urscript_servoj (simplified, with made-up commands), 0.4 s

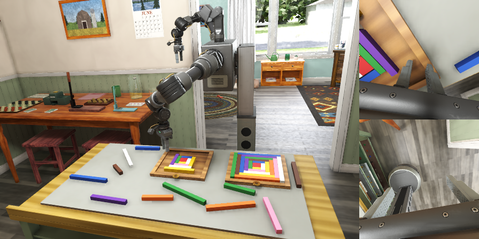R joints -24 139 38 123 -66 38 157, 414 -349 437, 0 0 -100, 0 -100 0, 110. L joints 68 75 -101 124 -65 -22 -1, 307 442 67, 0 0 -100, 69 -72 0, 28. Torso joints 780. Base. Camera -155 1640 711, 27 -90 -35, -96 -26 -8
right: servoj([-0.4125, 2.4260, 0.6599, 2.1394, -1.1433, 0.6559, 2.7482])
right: rq_move(0)
left: servoj([1.1828, 1.3104, -1.7604, 2.1720, -1.1417, -0.3899, -0.0220])
left: rq_move(190)
set_torso([0.780])
set_base([0.000, 0.000, 0.0000])

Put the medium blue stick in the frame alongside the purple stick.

right: servoj([-0.4146, 2.4247, 0.6596, 2.1410, -1.1420, 0.6531, 2.7494])
left: servoj([1.2361, 1.1308, -1.7374, 2.0301, -1.2033, -0.3273, -0.2669])
set_torso([0.781])
set_base([0.000, 0.000, 0.0002])
